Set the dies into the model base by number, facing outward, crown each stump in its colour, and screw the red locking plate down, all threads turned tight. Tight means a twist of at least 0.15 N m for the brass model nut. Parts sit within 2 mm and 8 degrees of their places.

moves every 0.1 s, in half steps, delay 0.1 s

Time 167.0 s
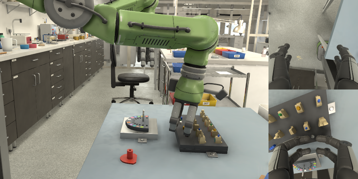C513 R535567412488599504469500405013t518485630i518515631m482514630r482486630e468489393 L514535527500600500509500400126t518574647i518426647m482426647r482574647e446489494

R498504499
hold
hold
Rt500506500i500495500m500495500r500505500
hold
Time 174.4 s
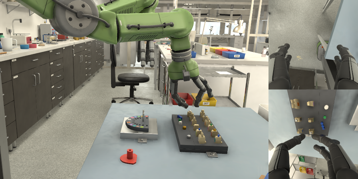C513 R546559454519596518402519505018t518471647i518504644m482508646r482415639e466494405 L514535527500600500509500400126t518574647i518426647m482426647r482574647e446489494

R499530498r500495498
R499514498r500494497
hold
Rr500495497
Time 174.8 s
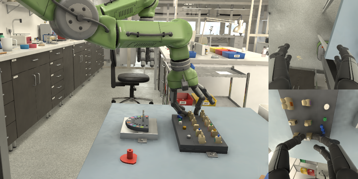C513 R546565454520596518402519506018t518471647i518504644m482508646r482408636e466495405 L514535527500600500509500400126t518574647i518426647m482426647r482574647e446489494

Rr500495497
Rt500505500i500495496r500495497
Rr500496497
hold
Rt500503499i500496497
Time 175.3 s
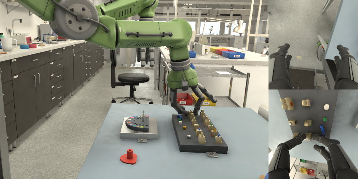C513 R546565454520596518402520506012t518474647i518502642m482508646r482402633e466495405 L514535527500600500509500400126t518574647i518426647m482426647r482574647e446489495

Rt500505499i500494496
Rt500506499i500492496r500499500
Rt500507498i500491495
Rt500508498i500490495
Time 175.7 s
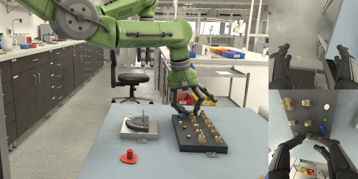C513 R546565454520596518402520506010t518474647i518501641m482508646r482401632e466495405 L514535527500600500509500400126t518574647i518426647m482426647r482574647e446489495

Rt500509497i500490495
hold
hold
R499482498
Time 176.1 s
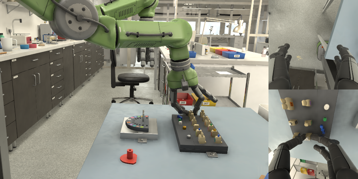C513 R546565454520596518402520506009t518475647i518500641m482508646r482400632e466495405 L514535527500600500509500400126t518574647i518426647m482426647r482574647e446489494

R499464498500502500500
R498450499500512500500
R498446501500522500500
R494446500500530500500
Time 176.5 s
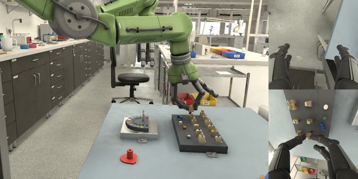C513 R546559454521596517402520509009t518475647i518500641m482508646r482401632e466494405 L514535527500600500509500400126t518574647i518426647m482426647r482574647e446489495

R486454498498536499500
R473470492498540499500
R462484487498540499500
R456494486498540499500
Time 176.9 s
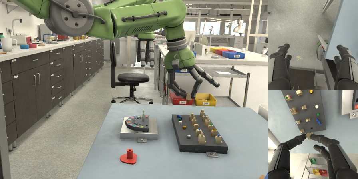C513 R544550453525596511408520532009t518475647i518500641m482508646r482401632e463494405 L514535527500600500509500400126t518574647i518426647m482426647r482574647e446489495

R456498486498540499500
R456500486498540499500
R457500484500538500500
R457500484501538498500
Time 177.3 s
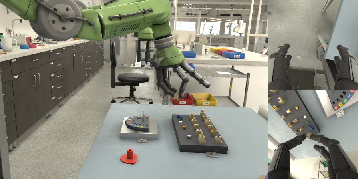C513 R535549451528596502421522557009t518475647i518500641m482508646r482401632e456496403 L514535527500600500509500400126t518574647i518426647m482426647r482574647e446489495

R457500484498540499500
R457498484498540499500
R457498484498540499500
R457500482498540499500
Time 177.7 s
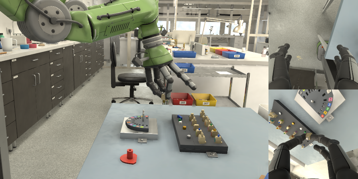C513 R526549447528596494440522577009t518475647i518500641m482508646r482401632e450497401 L514535527500600500509500400126t518574647i518426647m482426647r482574647e446489495

R457502482498538499500e484496491
R457506482498538499500
R461512483498540499500
R473526484498540499500
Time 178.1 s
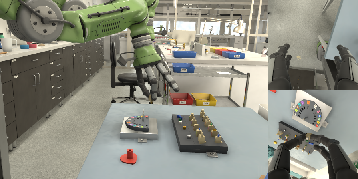C513 R518550444526595486463524590009t518475647i518500641m482508646r482401632e446497399 L514535527500600500509500400126t518574647i518426647m482426647r482574647e446489495

R486536490500536500500
R495536495500526500500
R499528496500516500500
R499514498500508500500
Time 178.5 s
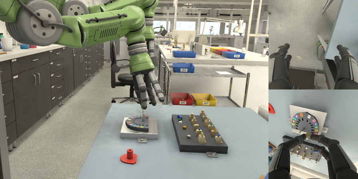C513 R514556441522595479487524596009t518475647i518500641m482508646r482401632e446499399 L514535527500600500509500400126t518574647i518426647m482426647r482574647e446489495

R499504498
hold
hold
hold
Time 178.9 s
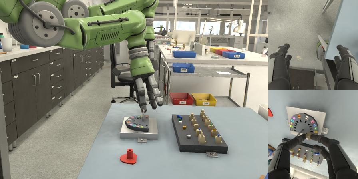C513 R514558441521595478491525596009t518475647i518500641m482508646r482401632e447499400 L514535527500600500509500400126t518574647i518426647m482426647r482574647e446489495

hold
hold
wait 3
R498504499496502501500
R500508500491506504500
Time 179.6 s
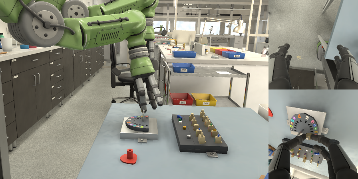C513 R514558441521595478490525596009t518475647i518500641m482508646r482401632e447499400 L514535527500600500509500400126t518574647i518426647m482426647r482574647e446489495

R502508501491506504500
R500506500496504501500
R498506499
R497504497
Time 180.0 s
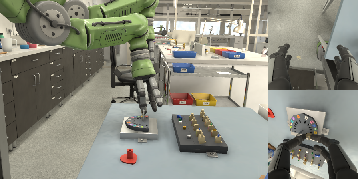C513 R515560441519594472493529595009t518475647i518500641m482508646r482401632e449499403 L514535527500600500509500400126t518574647i518426647m482426647r482574647e446489495

R499504498500500500500
R499506498498500499500
R498506499496500499500
R498506501492500500500
